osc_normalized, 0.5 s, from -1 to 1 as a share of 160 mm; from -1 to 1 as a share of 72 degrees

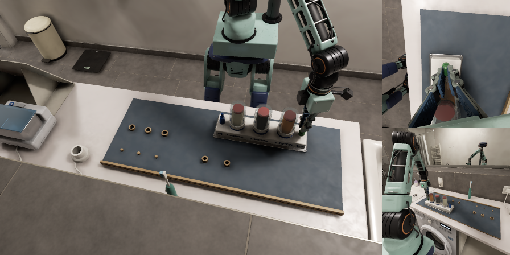R 473 270 107, 1 0 -100, 96 27 1, 8. Base. Camera 1085 81 914, -55 -19 -81, -20 97 -9

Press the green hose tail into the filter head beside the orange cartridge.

[0.004, -0.001, -0.121, 0.000, 0.000, 0.000, 1.00, 0.000, 0.000, 0.000]
